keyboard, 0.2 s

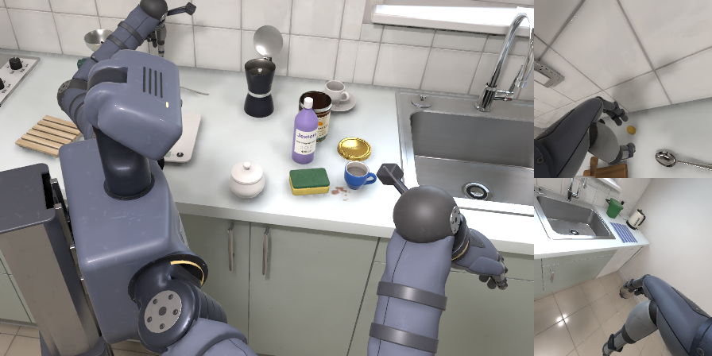R 290 639 470, 0 100 0, 93 0 37, 96, tips 15 -12 123, 21 106 124, 4 106 125, -13 107 122, -28 104 102. L -299 822 1443, -1 100 8, 32 8 -94, 40, tips 15 -19 124, 24 -75 125, 6 -75 125, -10 -40 66, -21 -39 60. Base. Camera 948, 2 68 73, 100 -3 0

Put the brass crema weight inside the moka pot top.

L> a29 f29 w26 i1 q14 x1
